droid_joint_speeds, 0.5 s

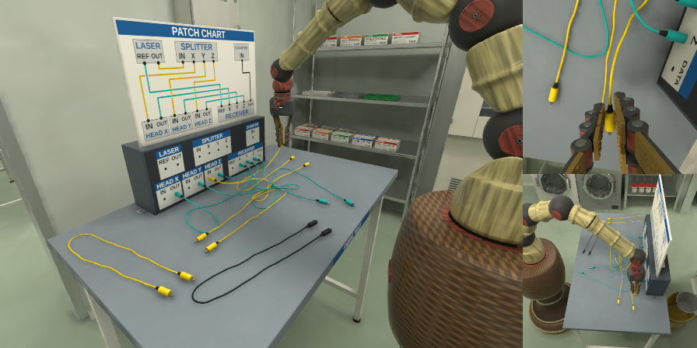R joints 31 30 24 70 -9 51 64, 624 -393 102, 1 -14 -99, 100 1 1, 12. Torso joints 204. Base. Camera 295 604 418, 36 -84 -40, -92 -39 -2

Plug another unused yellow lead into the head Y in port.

[-0.36, -0.30, 0.06, 0.28, 0.03, -0.09, -0.46, 1.00, 0.000, 0.000, 0.000, 0.000]
